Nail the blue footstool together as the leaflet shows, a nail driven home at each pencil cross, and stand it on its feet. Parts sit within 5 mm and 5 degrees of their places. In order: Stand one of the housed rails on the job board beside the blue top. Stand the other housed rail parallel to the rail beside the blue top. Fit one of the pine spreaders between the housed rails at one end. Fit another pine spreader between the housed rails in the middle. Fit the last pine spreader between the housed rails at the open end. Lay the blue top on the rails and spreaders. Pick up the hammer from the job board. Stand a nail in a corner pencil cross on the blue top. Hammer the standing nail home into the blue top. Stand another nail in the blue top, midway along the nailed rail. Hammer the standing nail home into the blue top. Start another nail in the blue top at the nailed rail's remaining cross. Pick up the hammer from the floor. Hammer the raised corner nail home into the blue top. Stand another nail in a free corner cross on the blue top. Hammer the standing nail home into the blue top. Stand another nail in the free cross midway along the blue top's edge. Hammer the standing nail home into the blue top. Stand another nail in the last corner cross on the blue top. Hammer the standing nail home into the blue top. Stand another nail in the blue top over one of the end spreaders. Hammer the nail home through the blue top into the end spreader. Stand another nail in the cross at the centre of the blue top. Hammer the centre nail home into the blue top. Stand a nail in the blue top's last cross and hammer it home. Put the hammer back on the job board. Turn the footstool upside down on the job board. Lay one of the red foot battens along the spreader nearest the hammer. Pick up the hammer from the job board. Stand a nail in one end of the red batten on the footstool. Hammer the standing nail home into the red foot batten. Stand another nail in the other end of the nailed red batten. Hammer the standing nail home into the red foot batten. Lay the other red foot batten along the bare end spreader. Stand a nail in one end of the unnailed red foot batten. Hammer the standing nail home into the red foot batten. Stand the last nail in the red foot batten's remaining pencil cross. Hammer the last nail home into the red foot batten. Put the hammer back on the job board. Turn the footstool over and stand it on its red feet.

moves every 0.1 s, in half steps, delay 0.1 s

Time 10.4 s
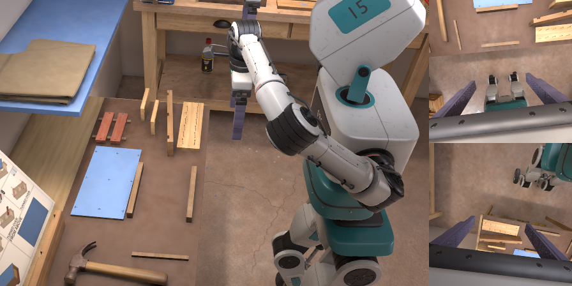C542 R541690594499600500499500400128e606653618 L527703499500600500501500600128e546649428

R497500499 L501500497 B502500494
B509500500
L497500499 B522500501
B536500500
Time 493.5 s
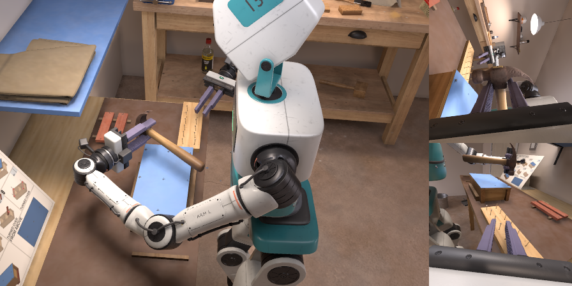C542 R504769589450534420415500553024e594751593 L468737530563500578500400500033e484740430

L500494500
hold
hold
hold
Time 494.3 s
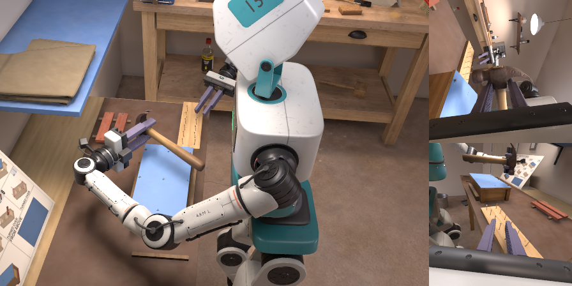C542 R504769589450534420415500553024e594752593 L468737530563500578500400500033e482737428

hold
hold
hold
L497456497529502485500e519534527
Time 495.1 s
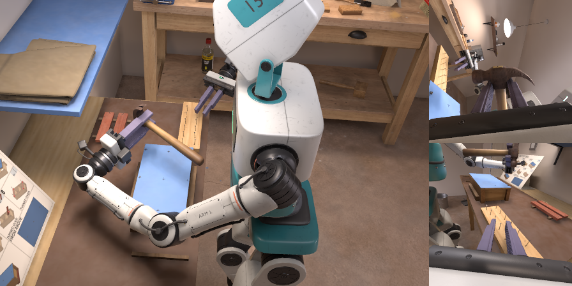C542 R504769589450534420415500553024e594752593 L467728529562473574487404476033e486744436

L510724530427500488500
L507632515458500492500
L497408490528498508500e498498488
L493338479555498508500e497500490
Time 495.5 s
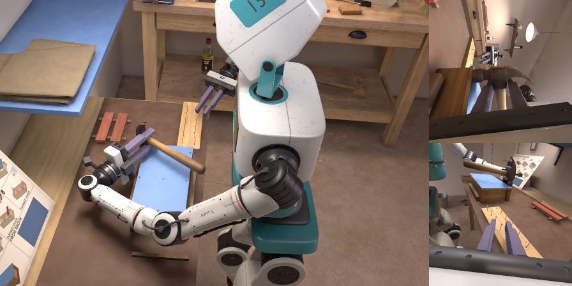C542 R504769589450534421415500553024e594752593 L468744531561484578484402492033e488746436

L494362481542500506500e492492501
L507538502485502499500e499500496
L507714529429500489500e501502504
L504660520449500491500e504504505
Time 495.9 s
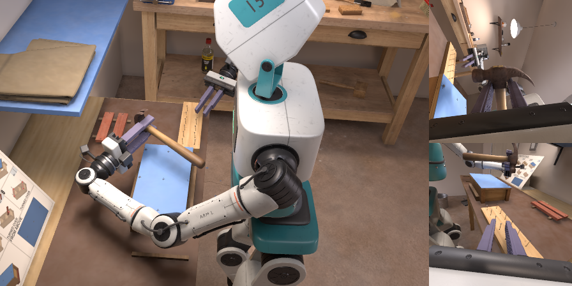C542 R504769589450534421415500553024e594752593 L468748532561488578482402499033e487745436

L498406488531500505500e501500496
L497338478553500508500e500502494
L494362481542500506500
L505536503489500497500
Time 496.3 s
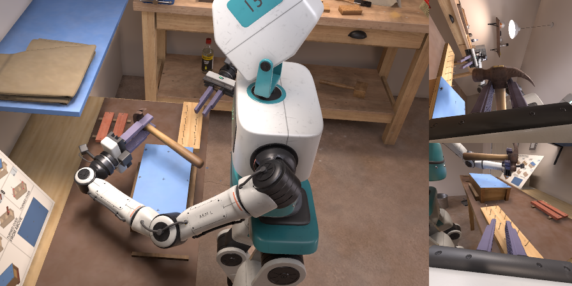C542 R504769589450534420415500553024e594752593 L467727529562474574487404476032e487745436

L507714529431500488500e504506507
L506660519449500491500e502504506
L496404487531500505500e498496494
L492336475555500508500e498498494
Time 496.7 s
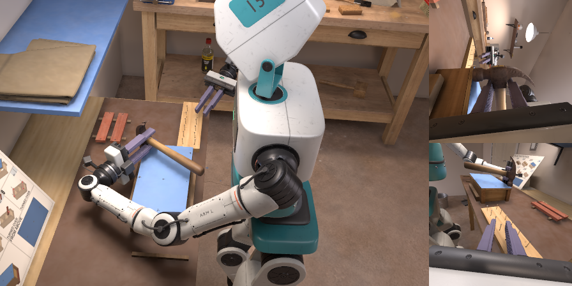C542 R504769589450534421415500553024e594752593 L468744531561484578484402493032e488746436

L494364481544500505500
L506536505487500498500
L507712529431500488500
L504660518449500493500
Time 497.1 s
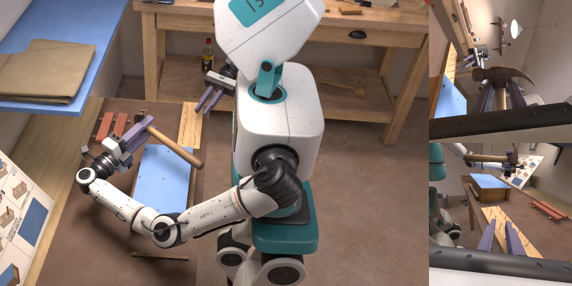C542 R504769589450534421415500553024e594752593 L468749532561489578482402499033e487746437

L498404488531500505500e497496490
L494336475552500511500e493492483
L493364479540500506500
L503540503485500499500
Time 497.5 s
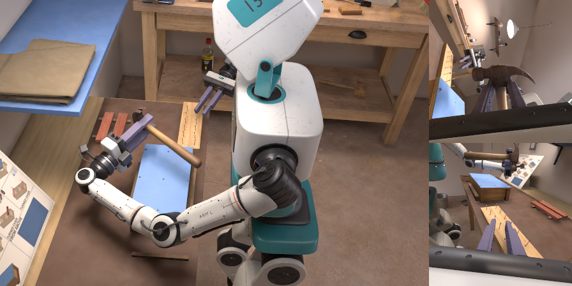C542 R504769589450534420415500553024e594752593 L467727529562472574486404475030e487745436

L507712529429500489500
L506660519449500491500
L498404488531500505500e498496492
L493336477553500508500e494494489
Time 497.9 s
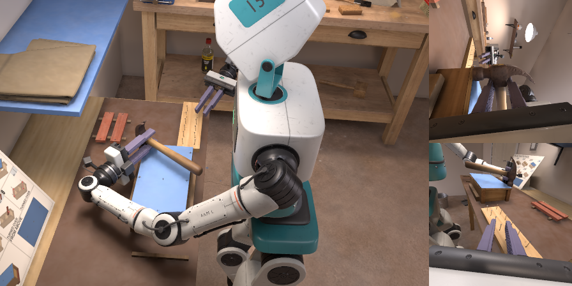C542 R504769589450534421415500553024e594752593 L468744531561484578483402493030e488746436

L492362482542500506500
L505536503489500499500
L508712527432500490500
L506660519449500491500e504502505
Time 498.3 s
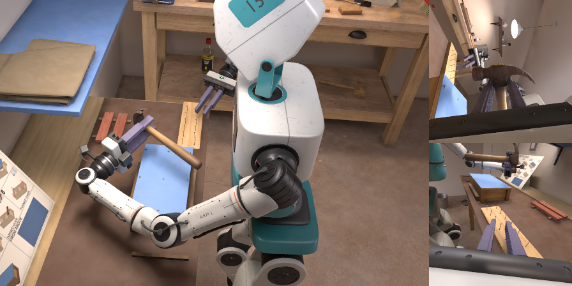C542 R504769589450534421415500553024e594752593 L468749532561489578483401500031e487746437

L496402489532500502500e496494493
L495336477553500508500
L494364481542500508500
L505536503489500499500
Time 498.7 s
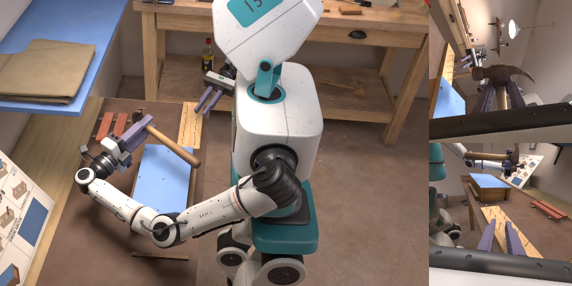C542 R504769589450534420415500553024e594752593 L467728529562474574487404477030e487745436

L507712529431500488500e504504507
L506660519449500491500
L496404487531500505500
L493336477551498509500e497498490
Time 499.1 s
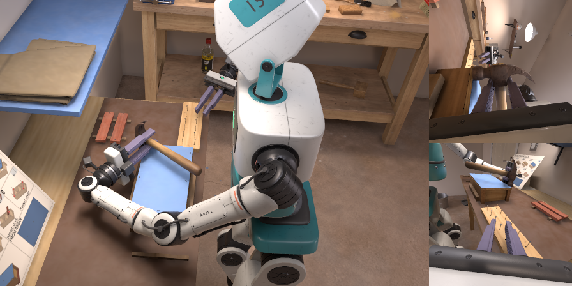C542 R504769589450534421415500553024e594752593 L468744531561485578484402493030e488746436

L494362481544500505500
L505536503489500499500
L509712529431500488500e504506507
L504660520449500491500e501502504
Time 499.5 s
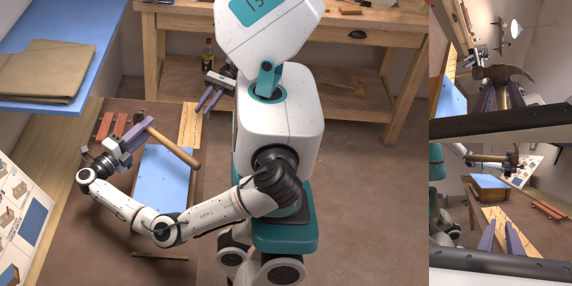C542 R504769589450534421415500553024e594752593 L468749532561489578482402500031e487745436

L496404487531500505500e498498494
L493336477552500511500e497498490
L494362481544500507500
L505536503489500497500
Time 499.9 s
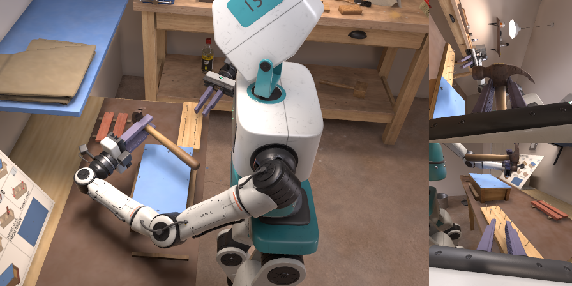C542 R504769589450534420415500553024e594752593 L467728529562473574487404476030e487745436

L509714529431500488500e506504506
L506660519449500491500
L496404489531500505500
L496358480537500518500
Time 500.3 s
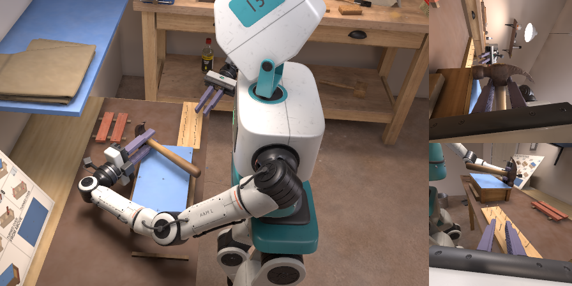C542 R504769589450534421415500553024e594752593 L468744531561484578483402493030e488746436

L500422487501502529500e476468464
L507522496469498527500
L502526499481498512500
hold
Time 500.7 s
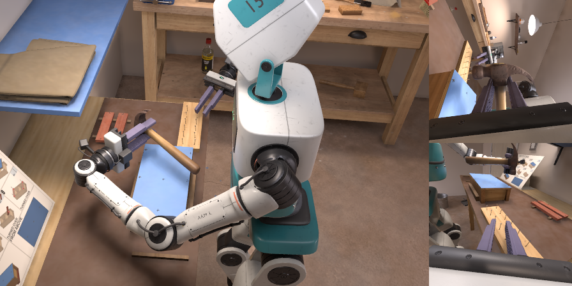C542 R504769589450534420415500553024e594752593 L468737530563499578499400500030e484741430

hold
hold
hold
L531434499524500530500
L565372498548500560500
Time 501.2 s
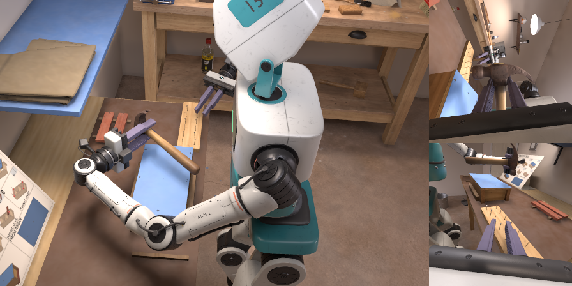C542 R504769589450534420415500553024e594752593 L468736530563500578502400498030e485741429

L574358495560498575500e504500473
L561384493568500581500e502502493
L547404496573502584500e502504512
L542416499573500586500
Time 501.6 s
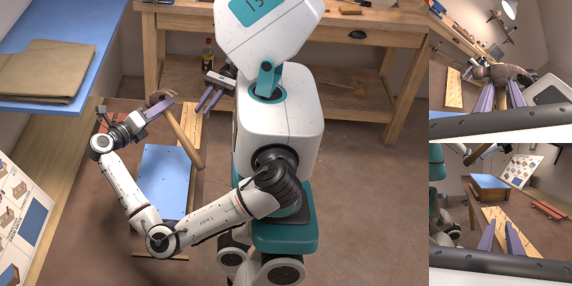C542 R504769589450534420415500553024e594752593 L483709529562500578556430456030e485742426

L533436498557500566500
L516470497527500531500
L502492499506500506511
hold
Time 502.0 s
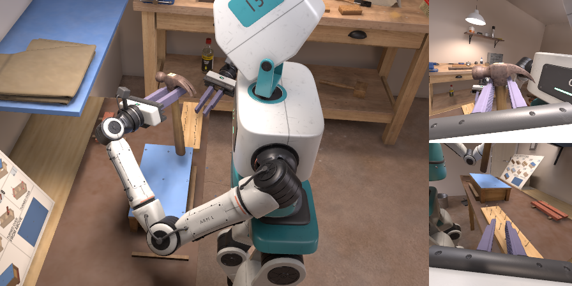C542 R504769589450534420415500553024e594752593 L488698529563499578575473439030e485742429

hold
hold
hold
hold
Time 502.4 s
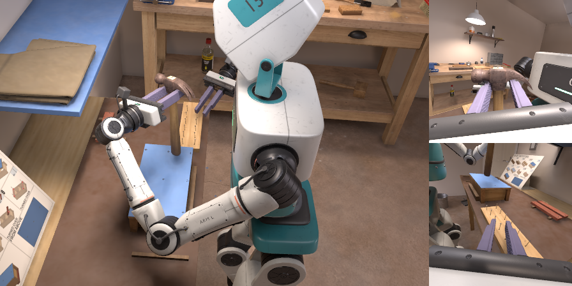C542 R504769589450534420415500553024e594752593 L488698529563499578575473440041e485742429

L500498500500500500460
L500498500500500500460
L500498500500500500460
hold
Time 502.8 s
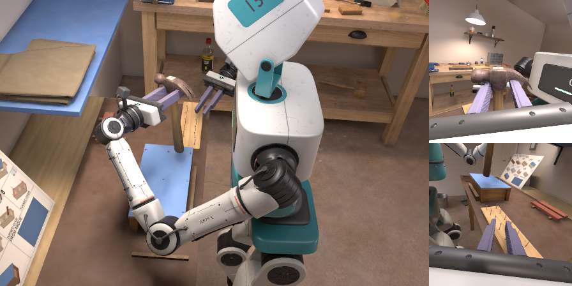C542 R504769589450534420415500553024e594752593 L488698529563499578575473440042e485742429

hold
L502498499500500500469
hold
hold
L492516501485500480500
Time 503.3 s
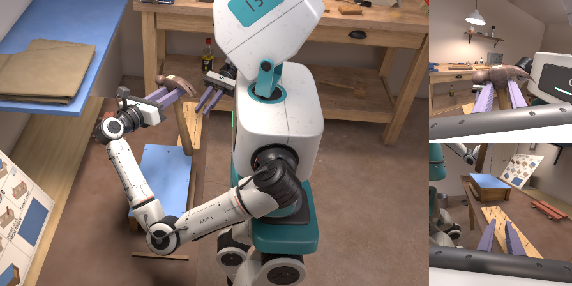C542 R504769589450534420415500553024e594752593 L488698529563499578575473439031e485742429

L475546502455500445500
L461572502435500420500
L454586502429500414500
L444604503432500417500e497494490
